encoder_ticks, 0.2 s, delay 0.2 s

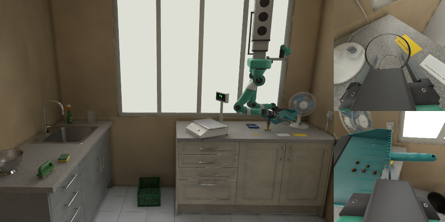R joints 4 -38 127 61 -42 -59, 264 -77 1109, 78 53 -34, 51 -85 -14, 3. L joints 21 -9 99 41 -54 -56, 391 211 1008, 75 -28 -60, -35 -93 0, 74. Torso joints 492. Base. Camera -232 -2514 1729, -25 94 -24, 97 26 0
2097,1618,3493,2741,1569,1371,3,2287,1951,3179,2519,1435,1416,74,492,0,0,2048

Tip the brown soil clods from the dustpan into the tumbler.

2078,1744,3432,2735,1702,1458,0,2141,1939,3192,2439,1506,1537,64,492,0,0,2048
